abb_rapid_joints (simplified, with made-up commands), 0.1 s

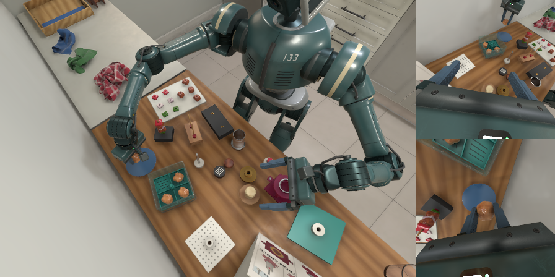R joints 87 31 -82 63 -104 93 -66, 613 -260 146, 11 -13 -99, 99 12 9, 34. L joints 39 49 -13 116 -91 78 -23, 479 188 268, 43 -71 -56, -88 -46 -10, 110. Torso joints 416. Base. Camera 688 193 866, -35 -33 -88, -58 81 -7
T_ROB_R: MoveAbsJ [87.1,31.3,-82.3,63.1,-104.4,92.9,-65.7], v10, fine, tool0;
T_ROB_R: g_MoveTo 34.3;
T_ROB_L: MoveAbsJ [38.9,49.2,-12.8,115.7,-91.3,77.5,-23.0], v10, fine, tool0;
T_ROB_L: g_MoveTo 110.0;
Set_torso [416.1];
Set_base [0.0,0.0,0.0];

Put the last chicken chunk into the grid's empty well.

T_ROB_R: MoveAbsJ [87.8,24.9,-82.4,61.6,-104.1,94.2,-62.9], v300, fine, tool0;
T_ROB_R: g_MoveTo 31.0;
Set_base [-0.1,0.1,0.0];
